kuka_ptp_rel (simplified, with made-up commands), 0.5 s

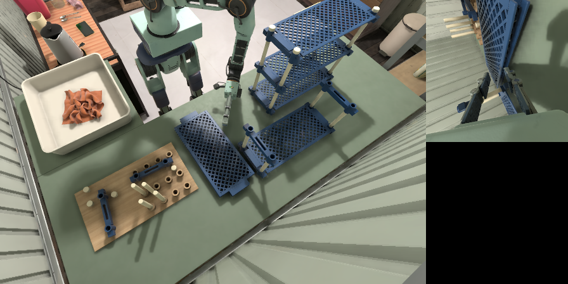R joints -32 73 9 113 77 -79 94, 492 50 850, 68 -65 -34, -25 24 -94, 40. Torso joints 445. Base. Camera 887 -286 1738, -34 23 -91, 53 84 1

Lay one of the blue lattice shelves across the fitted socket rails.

PTP_REL {A1 1.20, A2 1.80, A3 -1.59, A4 -1.03, A5 -2.19, A6 1.09, A7 0.91}
